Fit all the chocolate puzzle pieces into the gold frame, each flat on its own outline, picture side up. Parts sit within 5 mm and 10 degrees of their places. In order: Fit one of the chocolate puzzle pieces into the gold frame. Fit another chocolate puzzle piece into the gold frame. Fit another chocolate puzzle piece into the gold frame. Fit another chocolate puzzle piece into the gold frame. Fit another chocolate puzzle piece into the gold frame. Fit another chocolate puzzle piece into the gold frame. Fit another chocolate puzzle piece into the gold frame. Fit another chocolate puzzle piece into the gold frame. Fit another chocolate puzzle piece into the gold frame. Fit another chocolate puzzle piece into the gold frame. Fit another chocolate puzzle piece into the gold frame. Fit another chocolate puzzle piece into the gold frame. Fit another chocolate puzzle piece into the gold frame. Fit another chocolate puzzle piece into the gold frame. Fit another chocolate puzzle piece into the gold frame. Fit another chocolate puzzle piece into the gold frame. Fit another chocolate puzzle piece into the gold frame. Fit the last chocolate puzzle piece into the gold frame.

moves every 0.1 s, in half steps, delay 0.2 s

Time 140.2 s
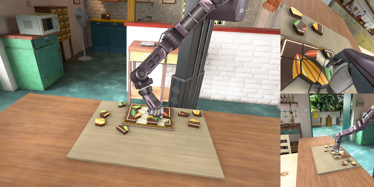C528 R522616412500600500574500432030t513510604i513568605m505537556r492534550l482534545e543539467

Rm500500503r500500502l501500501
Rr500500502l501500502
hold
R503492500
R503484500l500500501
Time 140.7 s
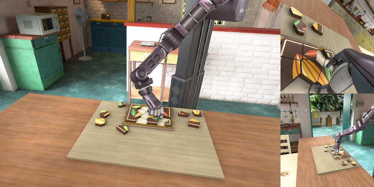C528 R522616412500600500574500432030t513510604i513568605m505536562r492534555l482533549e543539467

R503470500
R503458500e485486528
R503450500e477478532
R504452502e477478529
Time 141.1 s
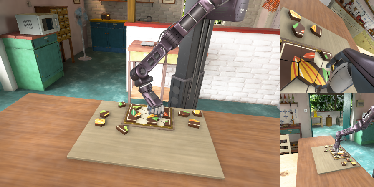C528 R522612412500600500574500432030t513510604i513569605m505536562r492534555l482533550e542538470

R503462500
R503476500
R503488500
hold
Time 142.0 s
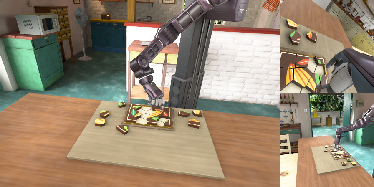C528 R522602412500600500574500432030t513510604i513569605m505536562r492534555l482533550e538534477

B472475449
B469473444
B473476451
B481483466
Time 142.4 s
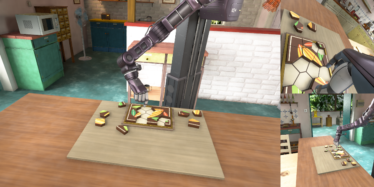C528 R501602423500600500566500425030t513510604i513569605m505536562r492534555l482533550e526534483

B491491483
B493491484
B488483470
B480473453
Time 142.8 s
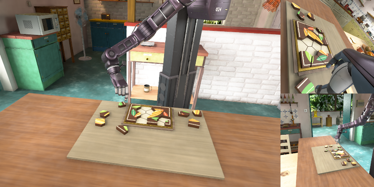C528 R483603434500600500559500419030t513510604i513569605m505536562r492534555l482533550e512534494

B476467444
B477469449
B483476461
B491488479
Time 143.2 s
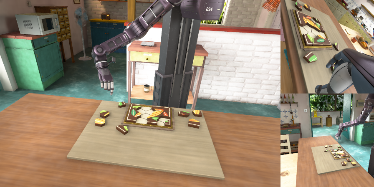C528 R461603449500600500548500412030t513510604i513569605m505536562r492534555l482533550e499534503

B495492486
B493484475
B487472457
B483464445
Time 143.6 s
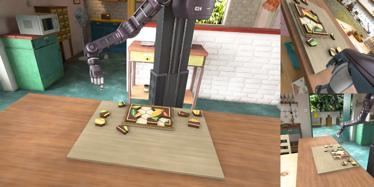C528 R451602458499600500542500409030t513510604i513569605m505536562r492534555l482533550e490534512

B482464445
B486471456
B492483473
hold
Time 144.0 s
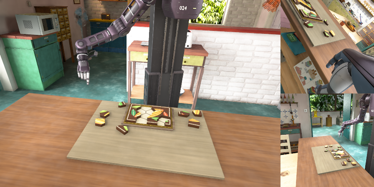C528 R426603478501600500528500404030t513510604i513569605m505536562r492534555l482533550e476534523

hold
hold
hold
hold
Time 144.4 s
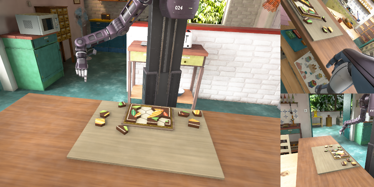C528 R425602482499600500525500403030t513510604i513569605m505536562r492534555l482533550e472534528

hold
hold
hold
hold
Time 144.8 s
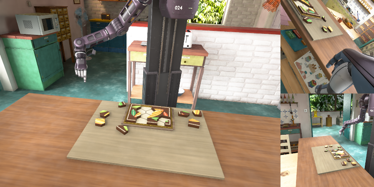C528 R423603482500600500525500403030t513510604i513569605m505536562r492534555l482533550e472534527

hold
hold
R506500495500496500500
R515498490500490500500t500501500i500499500
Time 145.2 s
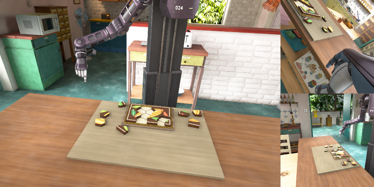C528 R424603482500600500525500403030t513510604i513569605m505536562r492534555l482533550e472534528

R530498477500480500500t500506500i500494500m500500499r500500499l500500499e496496501
R544498469500470500500t500501500i500499500m500501500r499500500l500499500e490490503
R561498454500458500500t500505500i500495500e483484501
R575498446500446500500t500499500i500501500m500500501r500500501l500500501e478484495
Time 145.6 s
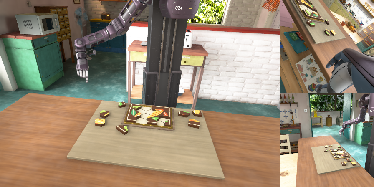C528 R427603479500600500534500406026t513512604i513566605m505536562r492534555l482533550e472534528

R591500435500436500500e467482483
R603500427500428500500e463486468
R611498421500422500500e453484450
R613498417499418498500e446484428
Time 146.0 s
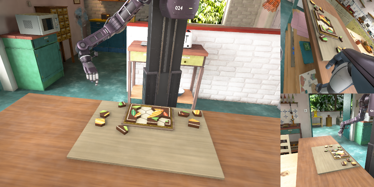C528 R442603468499600500566500425026t513513604i513566605m505537563r492534556l482533550e468531527

R611504418500420497500e449488410
R607510422502422499500e457494392
R599518428500430500500e476506387
R588524437500438500500e493512389
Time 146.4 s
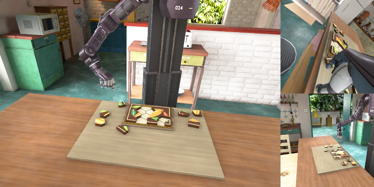C528 R464603453500600500595500470026t513512604i513566605m505537563r492534556l482533551e458528515

R572530448499450498500e506518401
R553528461500460500500e512514417
R535522473500474500500e514514444
R523516484500484500500e513512466
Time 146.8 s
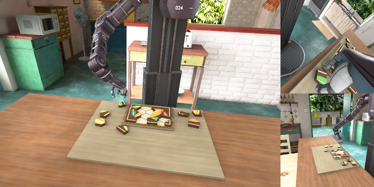C528 R480609441500600500599500510026t513512604i513566605m505537563r492534556l482533551e456530494

hold
R506502498
hold
hold
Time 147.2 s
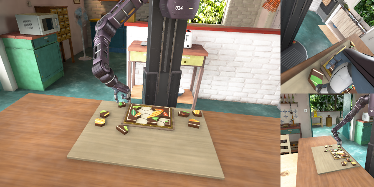C528 R483612438500600500598500520026t513512604i513566605m505537563r492534556l482533551e458532486

hold
hold
hold
R501500502
hold
R501500502
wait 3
R500500503
R498504504
R497508505500502500500
R497514505
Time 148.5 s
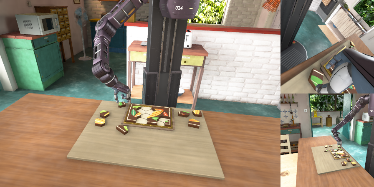C528 R483612439500600500598500520026t513512604i513566605m505537563r492534556l482533551e458532486

R498518504
R500518500t500505500i500495500
R500514500
R502508499t500505500
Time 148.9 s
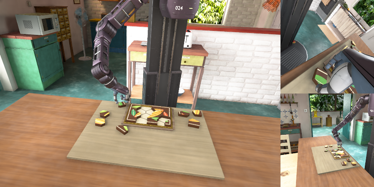C528 R482614440500600500598500519026t513512604i513566605m505537563r492534556l482533551e459533486

R503504500t500504500i500496500
Rt500501500i500499500
Rt500505499i500495499m500500498r500500498l500500498
Rm500500497
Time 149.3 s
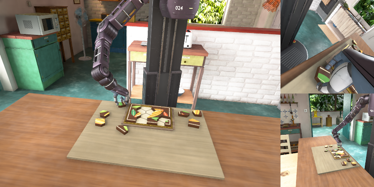C528 R482616440500600500598500519020t513516604i513562605m505536563r492534556l482533551e460535486

Rt500506499i500495499r500500497l501500498
Ri501495499m500500497l501500498
Rt500506499m500500497r500500498
R502496499i501494499r500500498l500500498
R502492499m500500497r500500498l500500498
R503484500t501507499r500500498
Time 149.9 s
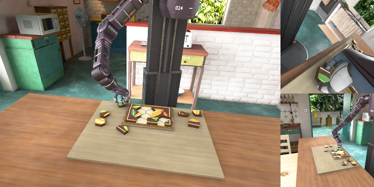C528 R482616440500600500598500519019t513517604i513561605m505537558r492534552l482533547e460535486

R503476500r500500498l500501498
R507468496500502500500i501493499m500501498r500501498
R515462490
R527464480500506500500l500501499
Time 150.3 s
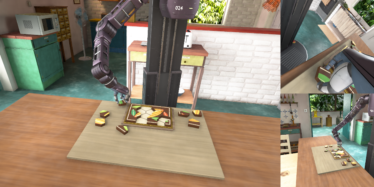C528 R482613440500600500598500519019t513517604i513561605m506537556r492534550l482534545e459533486

R543472470500508500500t500508499r500501499
R556482458500514500500i500492499m500500499l500501499
R568492451500518500500t501509499r499501499
R578498443500526500500r499501499
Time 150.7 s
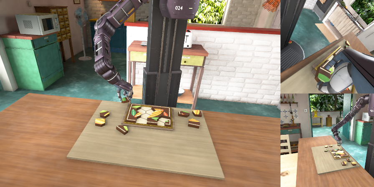C528 R488607435500600500599500515019t513517604i513561605m505538554r492535549l482535544e457531486

R585500440500536500500i501491498l500500499
R588500437499548498500t501509498i502490498r500501499
R588498437499560498500t500511498i502489498m500500499
R584498441500572500500
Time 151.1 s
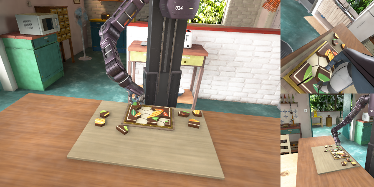C528 R504606424500600501600500494019t513518605i512561605m506538553r491536548l482535543e463537481

R579498445500584500500i501488498e565546519
R571500451498594501500e586554535
R561500457498600501500e611560546
R550502466498604501500
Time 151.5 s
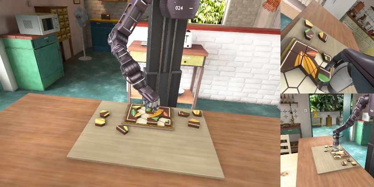C528 R519606412500600501584500446018t512518604i513560605m506538552r491537547l482535543e474545481

R538504474498606501500e628542542
R527508483500602503500e604524525
R520512486500594503500e578512506
R514516491501580502500e557506494
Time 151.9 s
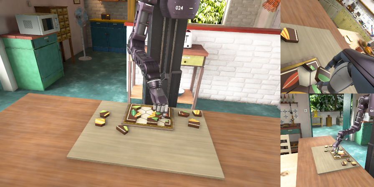C528 R529607405501600500530500405019t512518605i513560605m506538552r491537547l482535543e497555489

R511516494498566501500e542504488
R507514496498548501500e528502487
R504510499498530501500e517500489
R503506500500516500500e506500492
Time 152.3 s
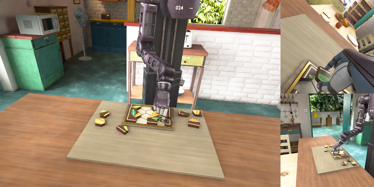C528 R531609403500600500479500402019t512518605i513560605m506538552r491537547l482535543e510557489

Rt501512497
R501502502501502502500
hold
hold
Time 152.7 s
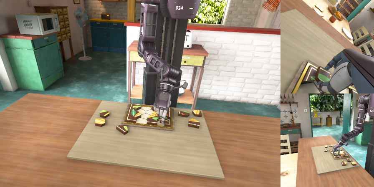C528 R532611403500600500469500405018t512518604i513560606m506538552r491537547l482535543e512557487

hold
R500500500e486498496
R496498501500502500500e479498494
R493498501e476498494
R493498501500502500500e481498495
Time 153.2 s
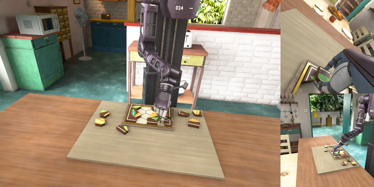C528 R532611403500600500469500405018t512518604i513560606m506538552r491537547l482535543e512557487

R496500501500502500500e482498494
R496500501e482498494
Re485498494
hold
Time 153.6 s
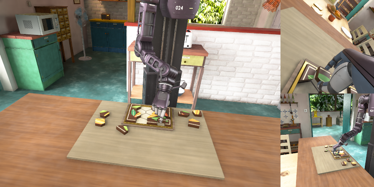C528 R530611403500600500467500405018t512518604i513560606m506538552r491537547l482535543e507557486

hold
hold
R503502500e493498498
R501504502e488498495
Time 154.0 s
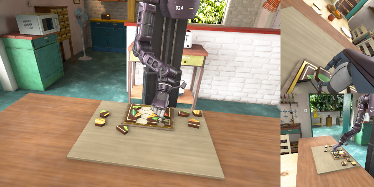C528 R529611403500600500467500406018t512518604i513560606m506538552r491537547l482535543e506556485

R501508502498502501500e486498493
R501510502e488498492
R503512503
R503510503
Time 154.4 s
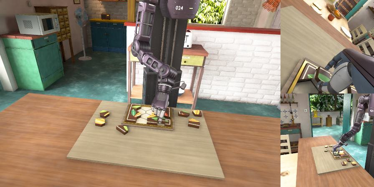C528 R529612403500600500467500406018t512518604i513560606m506538552r491537547l482535543e504556484

R503510503
R501508502
R502508499
R502506496e491496489
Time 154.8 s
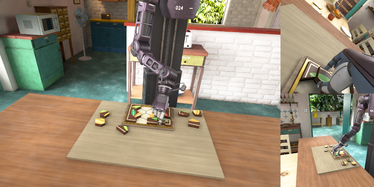C528 R530614404499600500466499406018t512518604i513560606m506538552r491537547l482535543e503556483

hold
R499502498t501508499i501491498
Rt500503500i500497500
Rt500499500i500501500
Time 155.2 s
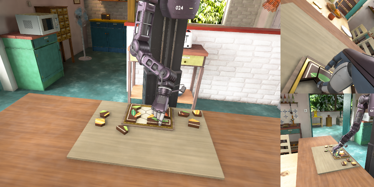C528 R529615403499600500466500406018t512518604i513560606m506538552r491537547l482535543e502555482

Rt500497500i500504500
Rt500496500i500505500
hold
R503500500t500499500i500503500m500499503r500499502l500499502
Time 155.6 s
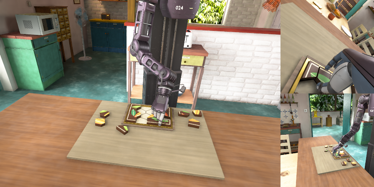C528 R529615403499600500466499406022t512515604i513562606m506538552r491537547l482535543e502555482

Ri500501500m500500505r500498503l500499503
Rm500500506r500498505l501498503
Rm500500505r500500503l501499504
Rm500500505r500500503
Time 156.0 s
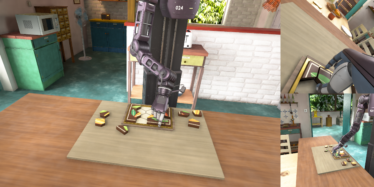C528 R529615403499600500466500406025t512513604i512566606m506537556r491535549l481534545e502555482

Rr500500503l500500503
Rr500500502
Rm500500501
R503498500r500500501l500500501
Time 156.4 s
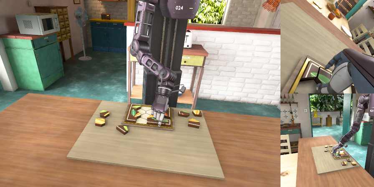C528 R529615403499600500466500406025t512513604i512566606m506537562r492535554l482533549e502555482

R503494500
R501486502502500499500r500499501
R498478501
R490470498500504500500
R479468494500510500500
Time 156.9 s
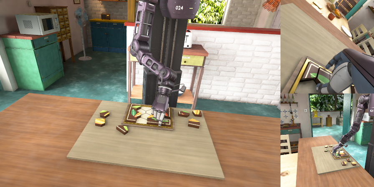C528 R529614403500600500466500406025t512513604i512566606m506537562r492535555l482533550e502555482

R459470488500520500500
R438476481500530500500
R420486476500538500500
R407498473500544500500
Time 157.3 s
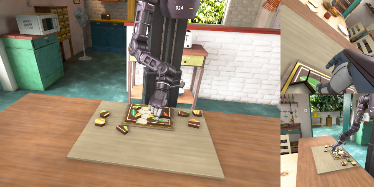C528 R525608402500600500460500408025t512513604i512566606m506537562r492534555l482533550e500555482

R400508471501548502500
R399514472500548503500e492492465
R409516475500544503500
R420518478498536501500
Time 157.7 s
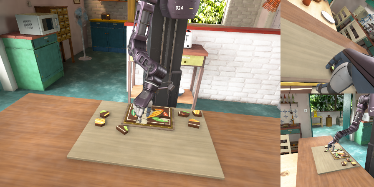C528 R507607397501600500436501423025t512513604i512566606m506537562r492534555l482533550e499554479

R442514483500528500500
R463510489500518500500
R483506496500510500500
R494502499498504501500
